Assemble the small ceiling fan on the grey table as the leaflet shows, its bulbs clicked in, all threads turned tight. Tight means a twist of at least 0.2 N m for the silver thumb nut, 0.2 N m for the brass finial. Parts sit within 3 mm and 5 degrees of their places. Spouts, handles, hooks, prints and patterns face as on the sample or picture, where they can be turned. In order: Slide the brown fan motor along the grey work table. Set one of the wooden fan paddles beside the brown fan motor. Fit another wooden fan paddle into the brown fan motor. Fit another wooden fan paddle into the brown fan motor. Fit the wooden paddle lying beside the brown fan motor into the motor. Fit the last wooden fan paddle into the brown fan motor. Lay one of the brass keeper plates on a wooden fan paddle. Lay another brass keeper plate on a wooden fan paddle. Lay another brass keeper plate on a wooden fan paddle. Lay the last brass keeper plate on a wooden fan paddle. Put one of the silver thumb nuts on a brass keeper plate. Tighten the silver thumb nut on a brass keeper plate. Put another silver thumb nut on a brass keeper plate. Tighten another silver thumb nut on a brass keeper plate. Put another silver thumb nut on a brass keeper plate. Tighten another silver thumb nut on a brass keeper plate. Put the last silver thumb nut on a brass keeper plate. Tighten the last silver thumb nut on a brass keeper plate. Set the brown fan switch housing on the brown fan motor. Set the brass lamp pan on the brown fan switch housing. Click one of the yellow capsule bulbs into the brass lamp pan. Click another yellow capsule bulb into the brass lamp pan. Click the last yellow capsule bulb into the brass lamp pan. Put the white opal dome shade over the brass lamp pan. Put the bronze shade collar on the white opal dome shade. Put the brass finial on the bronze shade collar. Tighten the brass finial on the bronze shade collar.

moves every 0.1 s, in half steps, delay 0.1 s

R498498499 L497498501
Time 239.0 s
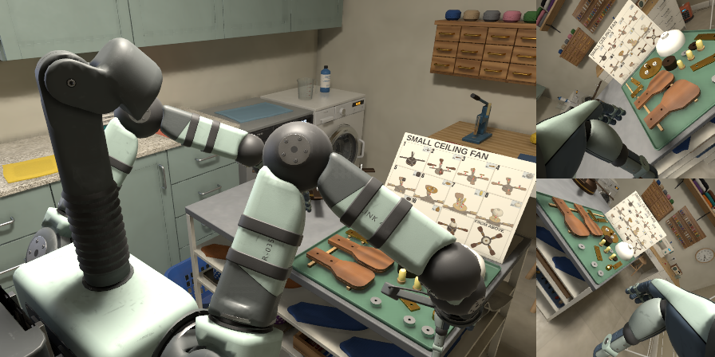C524 R573631377499600500564501577081t513490603i518589604m503590605r489590602e509546372 L517627474500600500437500423081t513510603i518411604m503411605r489410602e439550436

R497492501 L497492501
R496480500e501484503 L498480499e502484501
R496464500e503466502 L497466498e503466502
R497460498e505460503 L497460498e503460502
R497470498e505470503 L496470500e503472502
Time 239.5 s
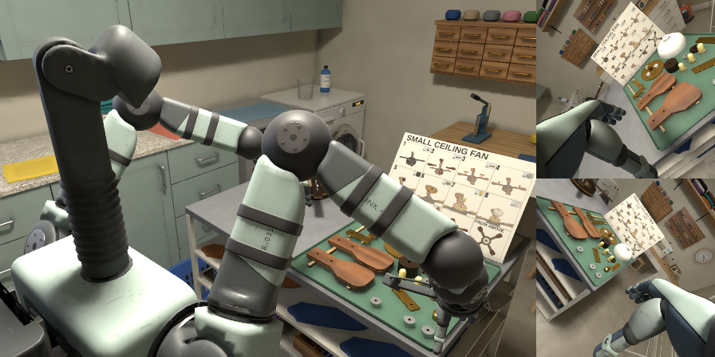C524 R573625377499600500564501577081t513490603i518589604m503590605r489590602e509543372 L517622474500600500436500423081t513510603i518411604m503411605r489410602e439546436

L497484501
hold
hold
hold
hold
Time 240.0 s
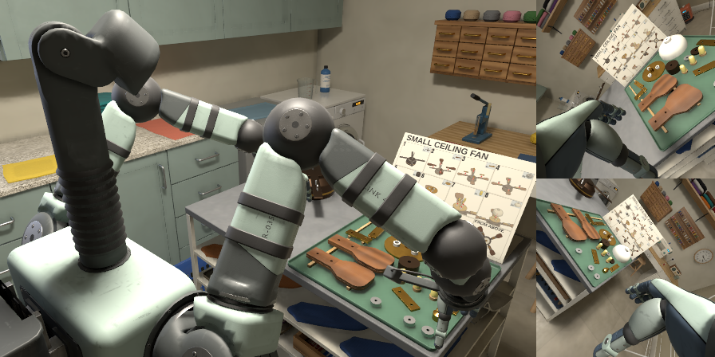C524 R573623377499600500564501577081t513490603i518589604m503590605r489590602e510539372 L517619474500600500436500423081t513510603i518411604m503411605r489410602e439542436

L497498498
Rr500499500
Ri501500500m501500500r500483501
Ri502500500r501456489
Rm502500500r502447464
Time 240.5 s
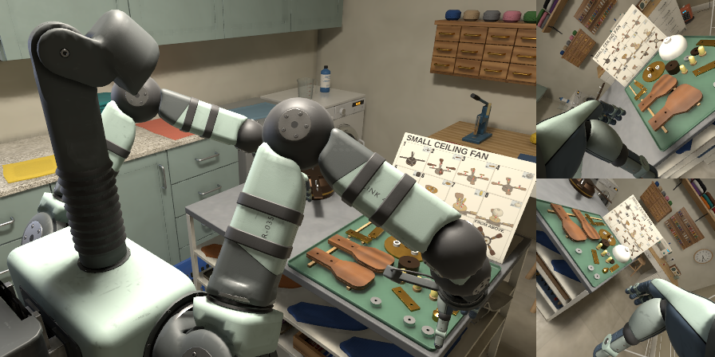C524 R573623377499600500564501577081t513490603i518589604m504590605r489580603e509539372 L517619474500600500436500423081t513510603i518411604m503411605r489410602e439542436

Rr502463455
Rr501486465
hold
Rr500500495
hold
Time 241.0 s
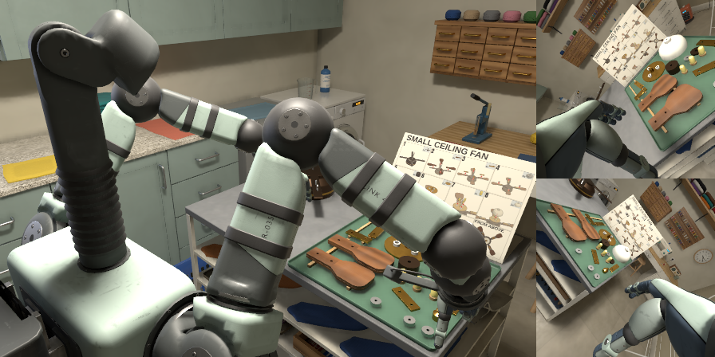C524 R573623377499600500564501577081t513489603i520589604m505590605r491534557e509539372 L517619474500600500436500423081t513510603i518411604m503411605r489410602e439542436

R498498499e500492488
Rr500500499e497484475
R495498504t500502501i500496501m500498500e494484472 L494500501500498500500t500499501i500502501m500502500r500502500
R490504527t500505501i500492501m500495500e488496500 L485510509500486500500t500495501i500505501m500505500r500505500
R484510556t500508501i500489501m500492500 L476522520500474500500t500492501i500508501m500508500r500508500
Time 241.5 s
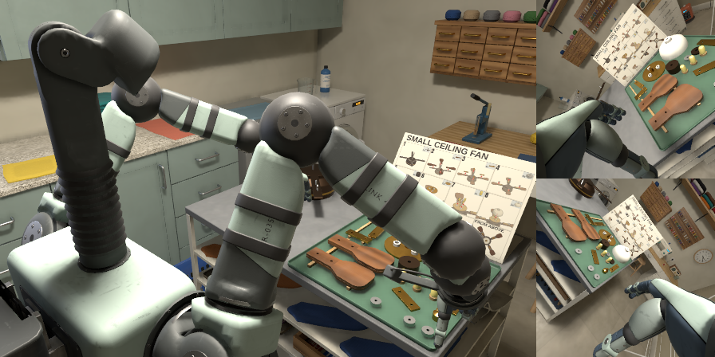C524 R573623378499600500564501577081t513490604i520587605m505589605r491534556e509536368 L516619474500600500438500422081t513509604i518412605m503411605r489411602e439542436

R477518582t500510501i500489500m500490500 L470530528500466500500t500490501i500510500m500510500r500510500
R471522598t500511500i500491500m500489500e466520550 L468534532500464500500t500489500i500510500m500511500r500511500
R471522602501500498500t500510500i500496500m500490500e467510529 L467534529501464498500t500496500i500501500m500501500r500506500
R472520601t500504500i500497500m500495500e476502511 L467532526501464498500t500485500i500507501m500504500r500506500
R472520596i501500500m500499500e485500505 L468530525500464500500t500498500i500501500m500501500r500501500
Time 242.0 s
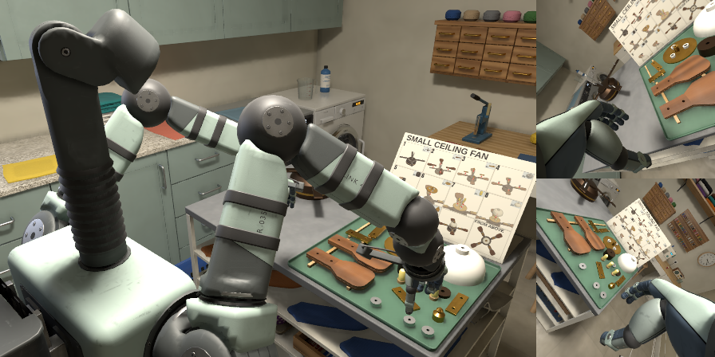C524 R567629400499600499564501577056t513505605i520573605m505574605r491534555e501539377 L509628482500600500464501407062t513497605i518423606m503422605r490424602e442545437

R471522598t500508500i500495500m500497500r500500499e495502504 L468530527500462500500t500497500i500503500m500505500r500503500
R473522599t500501500i500499500m500499500r501500500e506506506 L468532527500462500500i500502499m500504500r500502500
R473522599501500498500t500505500i500497500m500496500e516508508 L468532527500464500500t501483498i500507500m500504500
R472522596t500498500i500501500m500499500r500500501e524512511 L470530528500466500500t500501500i500499500m500501500
R475518588501502498500i500501500e529516511 L472526525500468500500t500498500i500502500m500502500
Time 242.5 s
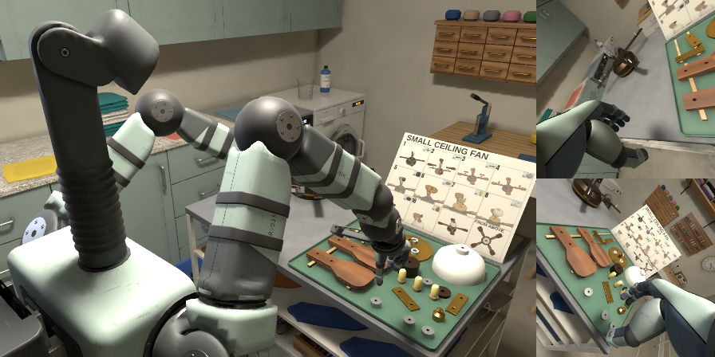C524 R560635426500600500564500577049t513509605i520570605m505571605r492534555e500540378 L501636489500600500497500400044t513486604i518430605m504428605r490428602e447550440

R483512560501514498500m500501500e519514512 L483516513500480500500t499509500i500498500m500501500
R490506531502526501500e507510511 L492504502
R493502515502534501500e500508512
R494502510500536500500e499510513
R495502511501538498500e500514514
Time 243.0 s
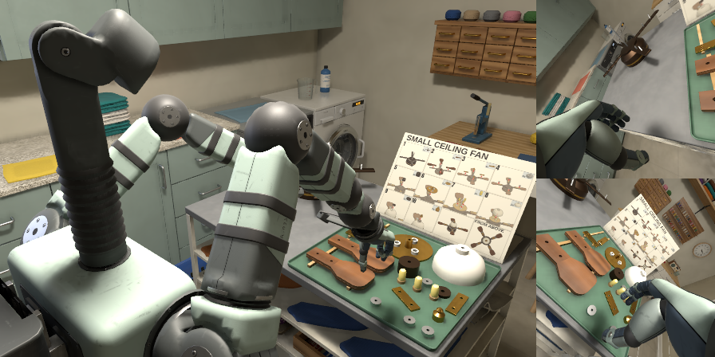C524 R557637439500600500577500563052t513507605i520571605m505571605r492534556e503542380 L498639492500600500509500400052t512493604i518428606m504429605r490428602e449553442

R494502513501538498500e504516517 L500500500
R494502513500536500500e507518519
R495502511500536500500e508520521
R495502511500538500500e509524523
R495502511500536500500e510528525
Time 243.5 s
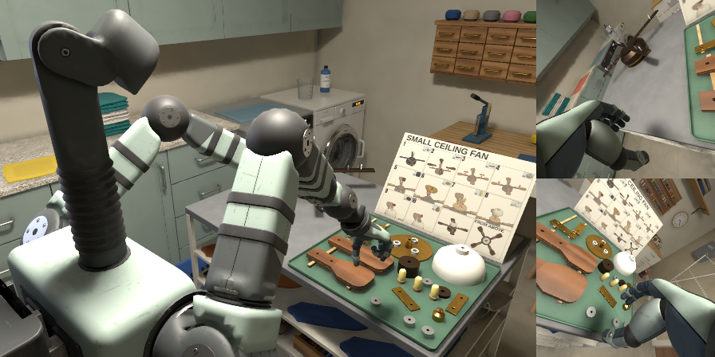C524 R556638442500600500594500534052t513507605i520571605m505571605r492534556e504545384 L498639492500600500509500400052t512493604i518428606m504429605r490428602e449553442

R495502511500536500500e512530526
R495502508500532500500e510530525
R497500505500520500500e507522519
hold
hold
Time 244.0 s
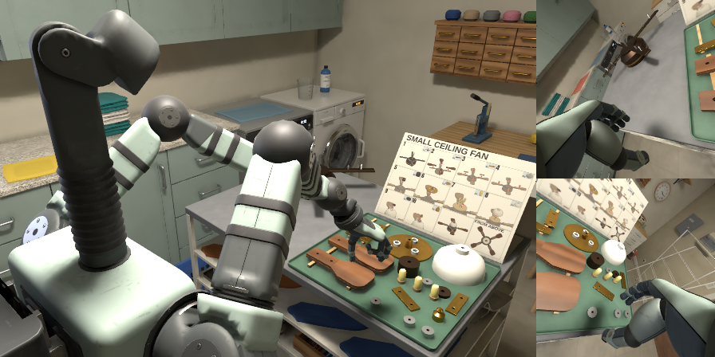C524 R555639445500600500600500509052t513507605i520571605m505571605r492534556e506551389 L498639492500600500509500400052t512493604i518428606m504429605r490428602e449553441

hold
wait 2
R499498497 L497498498
hold
hold
R498498496
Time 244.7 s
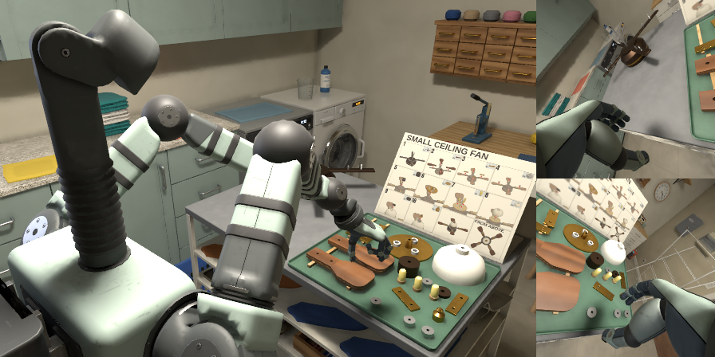C524 R555639445500600500600500509052t513507605i520571605m505571605r492534556e506551389 L498639492500600500509500400052t512493604i518428606m504429605r490428602e449553441

hold
hold
B502503500
B507509499
B512517497
B518524496
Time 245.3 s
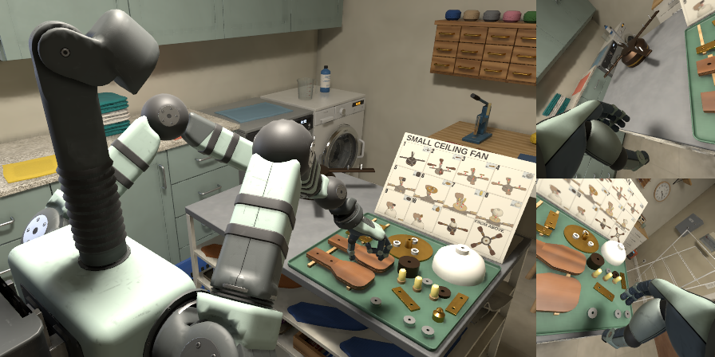C524 R555638446500600501600500509052t513507605i520571605m505571605r492534556e505551390 L498638494500600501509501400052t512493604i518428606m504429605r490428602e449553443

B522530496
B527536495
B531541494
B534545493
B536549493
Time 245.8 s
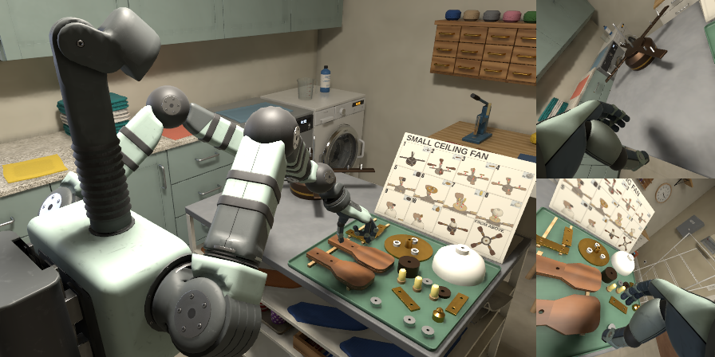C524 R551639467500600500600500507052t513507605i520571605m505571605r492534556e501551409 L495639515500600500507500400052t512493604i518428606m504429605r490428602e446553463

B539553493
B542556492
B543558492
B544559492
B543559492
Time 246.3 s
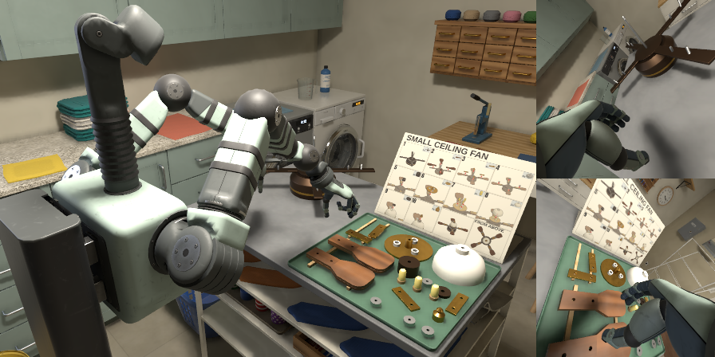C524 R546639498500600500600500504052t513507605i520571605m505571605r492534556e494551441 L491639549500600500504500400052t512493604i518428606m504429605r490428602e440553497

B543558491
B541556491
R499498494500500500500 B540554492
B538551493
B535547494
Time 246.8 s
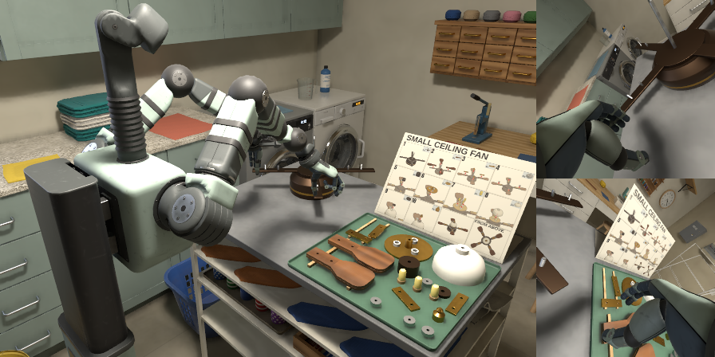C524 R541639531500600500600500501052t513507605i520571605m505571605r492534556e488551476 L488639583500600500501500400052t512493604i518428606m504429605r490428602e436553533

R500498496 B532543494
B528537495
B523531495
B518525496
B514519497
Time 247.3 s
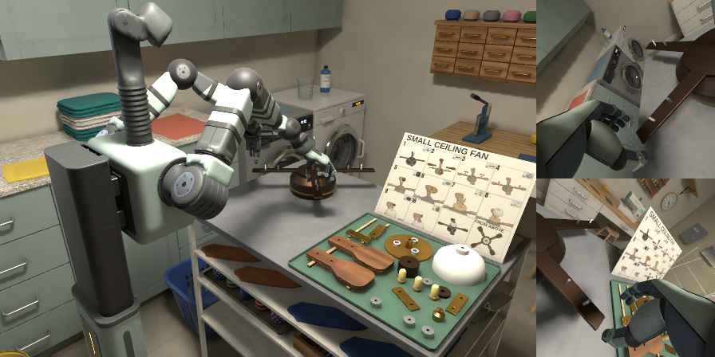C524 R539639554500600499600500499052t513507605i520571605m505571605r492534556e484551501 L487639607500600500499500400052t512493604i518428606m504429605r490428602e433553559

B509512499
B504506499
hold
hold
hold
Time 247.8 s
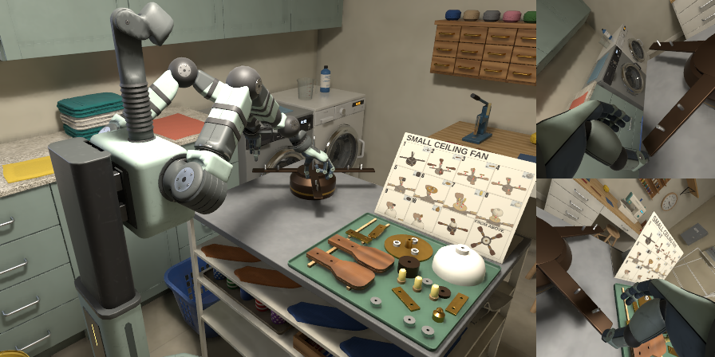C524 R539638558500600500600500499052t513507605i520571605m505571605r492534556e484551507 L487639611500600500499500400052t512493604i518428606m504429605r490428602e433553566

hold
hold
hold
hold
hold
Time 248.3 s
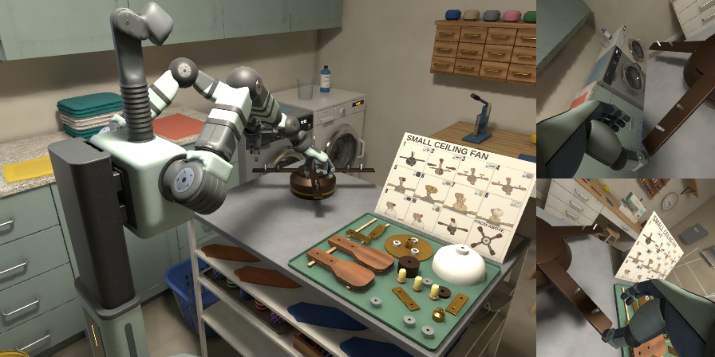C524 R539639558500600500600500499052t513507605i520571605m505571605r492534556e484551508 L487639611500600500499500400052t512493604i518428606m504429605r490428602e433553566

R500516496 L503520495
R503534492 L509544494
R504550490 L508552495
R505552492 L505546496
R502544494 L502540497
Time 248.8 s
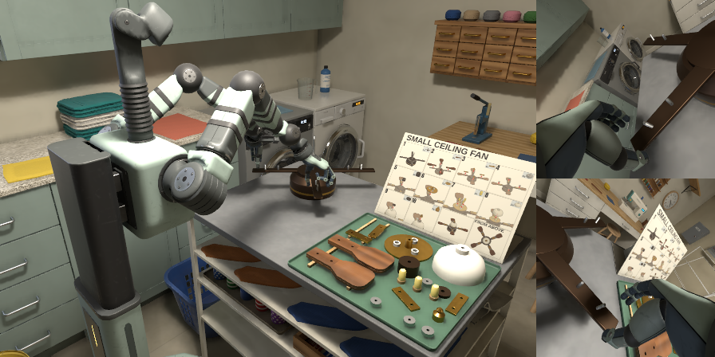C524 R540646557500600500600500499052t513507605i520571605m505571605r492534556e486554509 L488647611500600500499500400052t512493604i518428606m504429605r490428602e436558567

R499532494 L499532497
R498528496 L497518498500502500500
R497524498
R498514499
R498504499
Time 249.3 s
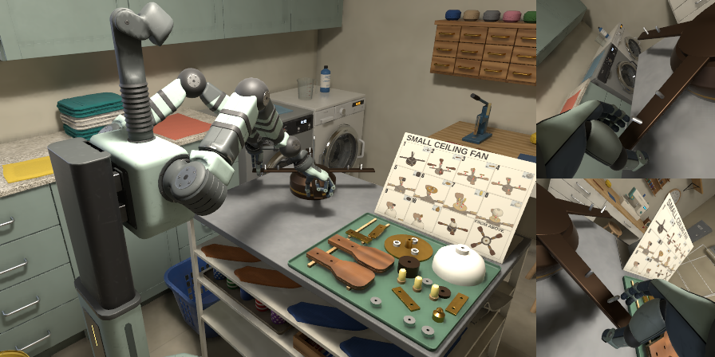C524 R540655556500600500600500499052t513507605i520571605m505571605r492534556e488559512 L489653610500600500498500400052t512493604i518428606m504429605r490428602e438562568

hold
R498498499500498500500t500501500i500499500m500498500 Lt500497500i500501500m500502500r500502500
Rt500504500i500496500m500495500 Lt500494500i500504500m500505500r500505500
R499498497 Lm500505500
Rt500504500i500495500m500495500 Lt500495500i500504500m500505500r500505500
Rt500504500i500495500m500495500 Lt500496500i500505500m500505500r500505500
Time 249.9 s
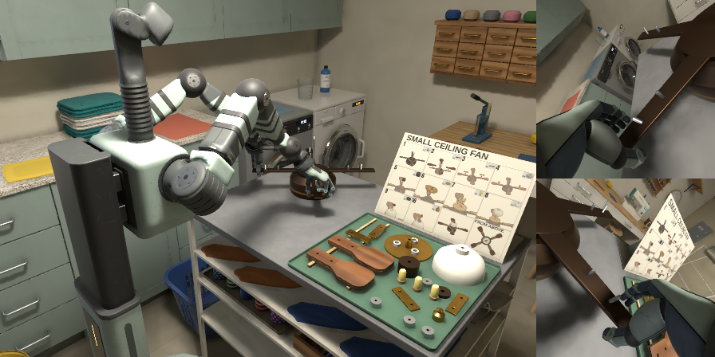C524 R540655557500600500600500500046t513510605i520568605m505568605r492534556e488559512 L489653610500600500498500400044t512489604i518431606m504432605r490431602e438561568

Rt500504500i500495500m500495500 Lt500496500i500505500m500505500r500505500
Rt500504500i500495500m500495500 Lt500496500i500505500m500505500r500505500
Rt500504500i500495500m500495500 Lt500496500i500506500m500505500r500505500
Rt500505500i500494500m500495500 Lt500496500i500506500m500505500r500505500
Rt500505500i500494500m500495500 Lt500496500i500506500m500500499r500505500
